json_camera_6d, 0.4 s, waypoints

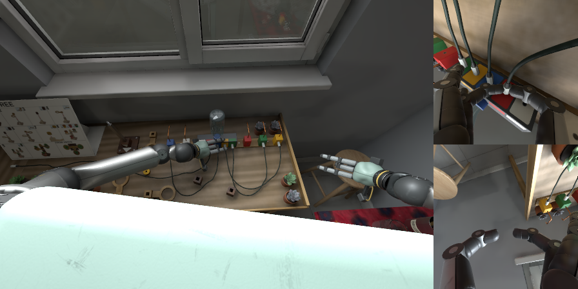R 504 78 665, -4 -18 98, -99 -14 -7, 21, tips 0 -20 129, 23 102 129, 0 19 130, -23 103 129. L -31 22 848, 43 -4 90, -86 29 42, 7, tips 0 15 129, 23 -78 146, 0 -10 131, -23 -78 146. Base. Camera 1556, 0 -49 -87
{"right": {"position": [0.504, 0.078, 0.665], "rotation": [-0.149, 0.974, 0.172, -0.988, -0.139, -0.069], "gripper": 0.021, "thumb": [0.000, -0.020, 0.129], "index": [0.023, 0.102, 0.129], "middle": [0.000, 0.019, 0.130], "ring": [-0.023, 0.103, 0.129]}, "left": {"position": [-0.031, 0.022, 0.848], "rotation": [0.282, 0.955, -0.091, -0.858, 0.293, 0.423], "gripper": 0.007, "thumb": [0.000, 0.015, 0.129], "index": [0.023, -0.078, 0.146], "middle": [0.000, -0.010, 0.131], "ring": [-0.023, -0.078, 0.146]}, "base": [0.000, 0.000, 0.000]}

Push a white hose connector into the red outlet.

{"right": {"position": [0.504, 0.078, 0.665], "rotation": [-0.150, 0.974, 0.172, -0.988, -0.140, -0.070], "gripper": 0.021, "thumb": [0.000, -0.020, 0.129], "index": [0.023, 0.101, 0.130], "middle": [0.000, 0.019, 0.130], "ring": [-0.023, 0.103, 0.129]}, "left": {"position": [-0.032, 0.011, 0.852], "rotation": [0.277, 0.956, -0.092, -0.858, 0.289, 0.425], "gripper": 0.000, "thumb": [0.000, -0.004, 0.115], "index": [0.023, -0.076, 0.145], "middle": [0.000, 0.020, 0.106], "ring": [-0.023, -0.077, 0.146]}, "base": [0.000, 0.001, 0.000]}
